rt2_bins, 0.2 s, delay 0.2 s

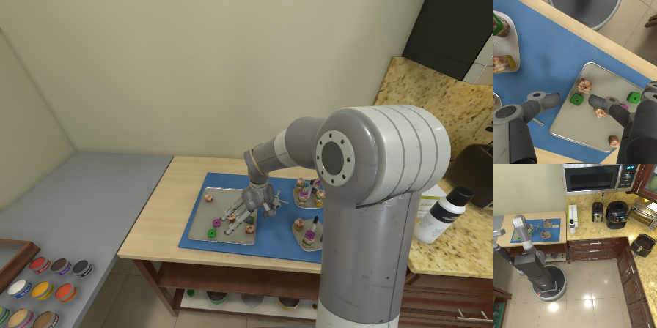R 509 95 101, 0 0 -100, -28 96 0, 45, tips 0 -35 158, 30 123 159, 0 33 161, -30 125 157. Base. Head -2 39. Camera 26 154 753, 78 -3 -63, -4 -100 0

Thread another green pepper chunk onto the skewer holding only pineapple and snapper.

0 127 165 121 128 128 119 179 128 128 128 128 128 128 128 128 128 128 128 128 128 128 128 128 128
